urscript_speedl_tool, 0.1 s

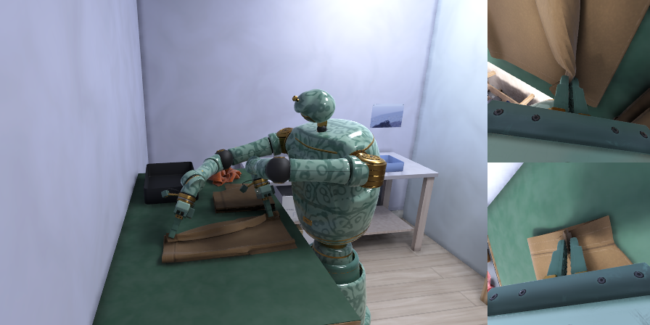R -253 640 1128, -32 79 -53, -15 50 85, 8. L 119 645 1320, 29 89 -36, -15 41 90, 4. Base. Camera 677, 0 30 95, 100 -1 0

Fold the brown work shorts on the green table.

speedl(in_tool([0.000, 0.000, 0.000, 0.00, 0.00, 0.00]), a=5) # right
rq_move(228) # right
speedl(in_tool([-0.008, 0.003, 0.005, -0.06, 0.01, 0.05]), a=5) # left
rq_move(212) # left
set_base([0.000, 0.000, 0.00])
